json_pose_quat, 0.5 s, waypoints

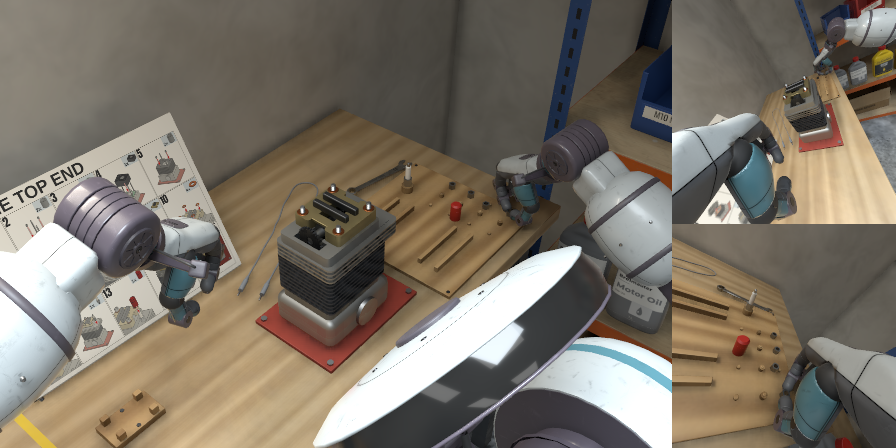R 563 -726 827, 0 0 -100, 90 -44 0, 1, tips 24 42 133, 27 71 135, 9 55 81. L 617 -43 1047, 1 0 -100, -49 87 0, 12, tips 24 -35 134, 26 -81 136, 9 -54 93. Base. Camera -30 322 1786, 55 -53 -65, -70 -71 -1
{"right": {"position": [0.563, -0.726, 0.827], "rotation": [0.001, 0.848, 0.530, -0.001], "gripper": 0.001, "thumb": [0.024, 0.042, 0.133], "index": [0.027, 0.071, 0.135], "middle": [0.009, 0.055, 0.081]}, "left": {"position": [0.617, -0.043, 1.047], "rotation": [0.003, -0.255, 0.967, 0.001], "gripper": 0.012, "thumb": [0.024, -0.035, 0.134], "index": [0.026, -0.081, 0.136], "middle": [0.009, -0.054, 0.093]}, "base": [0.000, 0.000, 0.000]}

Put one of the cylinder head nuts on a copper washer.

{"right": {"position": [0.582, -0.649, 0.930], "rotation": [0.002, 0.841, 0.542, 0.000], "gripper": 0.000, "thumb": [0.025, 0.045, 0.132], "index": [0.028, 0.069, 0.134]}, "left": {"thumb": [0.024, -0.034, 0.134]}}
